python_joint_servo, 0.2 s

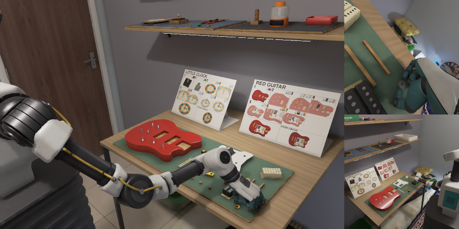R joints 27 29 59 -9 -71 71, 481 -582 786, 0 0 -100, 20 -98 0, 15, tips 17 26 106, 17 69 107, 6 43 74, -10 40 66, -21 39 60. Torso joints 348. Base. Camera -243 -825 1504, 72 55 -41, 58 -81 -8
arm.servo_j([0.464, 0.504, 1.022, -0.152, -1.247, 1.238])
arm.gripper.move(0.015)
arm.move_thumb(0.017, 0.026, 0.106)
arm.move_index(0.017, 0.069, 0.107)
arm.move_middle(0.006, 0.043, 0.074)
arm.move_ring(-0.010, 0.040, 0.066)
arm.move_little(-0.021, 0.039, 0.060)
torso.move(0.348)
base.move(0.000, 0.000, 0.000)

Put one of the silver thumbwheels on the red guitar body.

arm.servo_j([0.462, 0.505, 1.026, -0.143, -1.253, 1.224])
arm.gripper.move(0.008)
arm.move_thumb(0.018, 0.031, 0.106)
arm.move_index(0.018, 0.063, 0.108)
arm.move_ring(-0.010, 0.041, 0.066)
arm.move_little(-0.021, 0.039, 0.059)
